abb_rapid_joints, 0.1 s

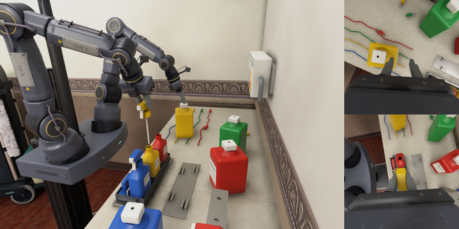R joints -70 15 -56 105 21 63 -78, 384 -49 351, 4 45 -89, 100 -10 0, 23. L joints -19 7 -31 115 -31 36 27, 437 342 252, 35 13 -93, 35 -94 0, 43. Torso joints 584. Base. Camera 707 -747 593, -28 89 -35, 96 28 -4
T_ROB_R: MoveAbsJ [-69.7,14.8,-55.8,105.4,20.5,63.2,-78.5], vmax, fine, tool0;
T_ROB_R: g_MoveTo 23.3;
T_ROB_L: MoveAbsJ [-18.8,7.2,-31.4,114.9,-31.1,36.0,27.2], vmax, fine, tool0;
T_ROB_L: g_MoveTo 43.1;
Set_torso [583.9];
Set_base [0.0,0.0,0.0];

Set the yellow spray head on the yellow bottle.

T_ROB_R: MoveAbsJ [-69.2,15.1,-55.6,105.7,20.9,62.8,-79.0], vmax, fine, tool0;
T_ROB_R: g_MoveTo 0.3;
Set_base [-0.2,0.0,0.0];
